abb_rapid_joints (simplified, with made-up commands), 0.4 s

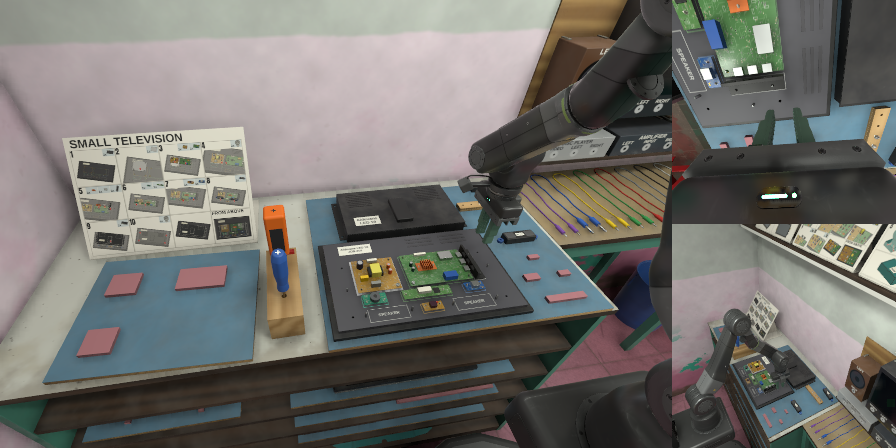R joints -9 41 96 1 43 -80, 516 6 87, -1 1 -100, 100 -3 -1, 26. Torso joints 474. Base. Camera -12 459 637, 74 -12 -66, -16 -99 0
MoveAbsJ [-8.8,41.2,96.2,0.6,42.8,-79.8], v10, fine, tool0;
g_MoveTo 25.8;
Set_torso [474.3];
Set_base [0.0,0.0,0.0];

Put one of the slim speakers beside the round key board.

MoveAbsJ [-1.8,49.1,79.2,0.1,51.9,-84.6], v300, fine, tool0;
Set_base [0.0,0.1,0.0];
